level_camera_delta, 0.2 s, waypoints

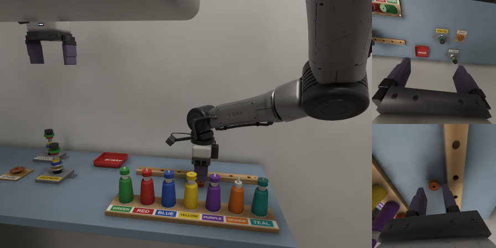R 54 335 634, 0 100 0, 13 0 99, 36. L -365 10 654, 0 100 0, -98 0 20, 94. Base. Camera 378, 1 27 96, 100 -2 0

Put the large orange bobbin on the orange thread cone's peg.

R499516501500499500500 L500500500 B500500500
